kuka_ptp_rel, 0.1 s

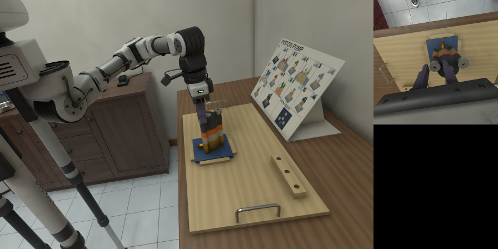R joints -42 97 77 123 78 96 113, 608 -140 178, 1 -1 -100, 28 96 0, 34. Torso joints 600. Base. Camera 377 -665 504, 27 81 -52, 90 -41 -17

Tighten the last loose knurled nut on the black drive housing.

PTP_REL {A1 0.18, A2 0.17, A3 -0.18, A4 -0.27, A5 -0.21, A6 0.11, A7 0.03}
